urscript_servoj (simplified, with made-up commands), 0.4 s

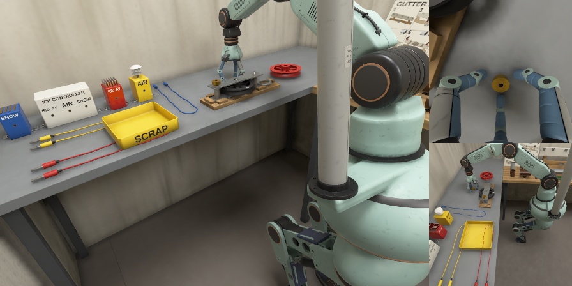R joints -3 41 62 -1 65 -12, 614 38 815, 0 0 -100, 96 26 0, 56, tips 0 -35 147, 29 17 146, -34 20 146. Torso joints 135. Base. Camera -373 559 1180, 78 -32 -53, -42 -90 -8
servoj([-0.0610, 0.7221, 1.0745, -0.0120, 1.1416, -0.2008])
rq_move(154)
set_thumb([0.000, -0.035, 0.147])
set_index([0.029, 0.017, 0.146])
set_middle([-0.034, 0.020, 0.146])
set_torso([0.135])
set_base([0.000, 0.000, 0.0000])

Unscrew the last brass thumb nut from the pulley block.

servoj([-0.0699, 0.6548, 1.0352, -0.0135, 1.2467, 0.1625])
rq_move(204)
set_thumb([0.000, -0.030, 0.146])
set_index([0.026, 0.015, 0.146])
set_middle([-0.028, 0.016, 0.146])
set_base([0.000, 0.000, -0.0001])
